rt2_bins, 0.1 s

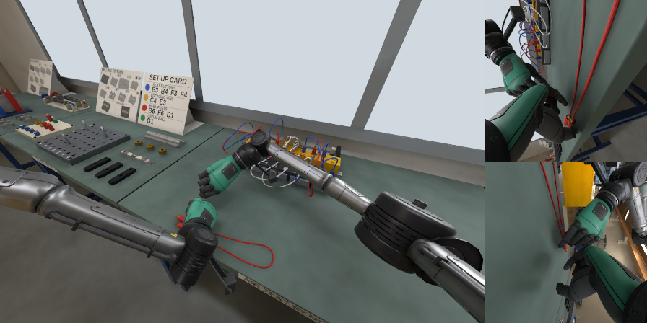R 591 89 45, 36 66 -66, -88 48 0, 17, tips 15 24 124, 16 70 125, 6 43 74, -10 40 66, -21 39 60. L 489 123 13, 39 63 -67, -85 52 0, 30, tips 15 -16 124, 15 -78 126, 6 -44 74, -10 -40 66, -22 -39 60. Base. Camera 191 -4 431, 82 -4 -58, -4 -100 1

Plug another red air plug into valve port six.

0 128 128 128 128 128 128 210 128 128 128 128 128 128 128 128 128 128 128 128 128 128 128 124 124 133 128 128 128 176 128 128 128 128 128 128 128 128 128 128 128 128 128 128 128 128 128 128
